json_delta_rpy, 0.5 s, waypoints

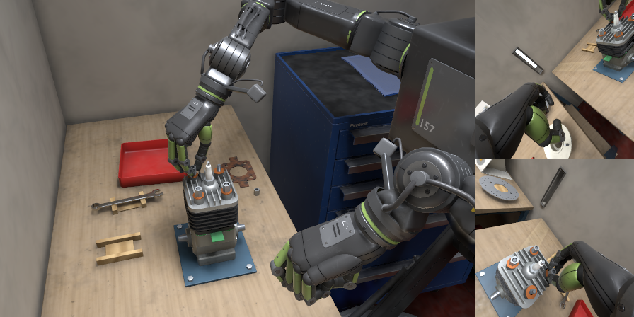R 493 -230 204, 2 1 -100, 96 29 2, 4, tips 14 36 124, 24 56 125, 6 55 125, -9 41 57, -21 40 52. L 435 135 233, 0 0 -100, -92 39 0, 18, tips 17 -23 106, 17 -70 108, 6 -44 74, -10 -40 66, -21 -39 60. Base. Camera 666 440 706, -31 -76 -57, -93 38 0

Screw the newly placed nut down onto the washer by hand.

{"right": {"position": {"x": 1.9, "y": -0.8, "z": 2.0}, "rotation": {"roll": -1.3, "pitch": 4.2, "yaw": -60.1}, "grip": 0.00, "thumb": {"thumb_x": 3.1, "thumb_y": 14.1, "thumb_z": -5.0}, "index": {"index_x": -1.7, "index_y": -7.4, "index_z": -3.2}, "middle": {"middle_x": -0.1, "middle_y": -4.3, "middle_z": -1.6}, "ring": {"ring_x": -1.0, "ring_y": 2.0, "ring_z": -1.5}, "little": {"little_x": -0.2, "little_y": 1.4, "little_z": -1.2}}, "left": {"position": {"x": 0.3, "y": 0.4, "z": 0.8}, "rotation": {"roll": 0.2, "pitch": -0.1, "yaw": 0.0}, "thumb": {"thumb_x": 0.1, "thumb_y": 0.5, "thumb_z": 0.1}, "index": {"index_x": 0.0, "index_y": -0.1, "index_z": 0.0}, "middle": {"middle_x": 0.0, "middle_y": -0.1, "middle_z": -0.4}, "ring": {"ring_x": 0.0, "ring_y": -0.1, "ring_z": 0.0}, "little": {"little_x": 0.2, "little_y": 0.0, "little_z": 0.0}}, "base": {"forward": 0.0, "left": -0.1, "turn_left": -0.1}}
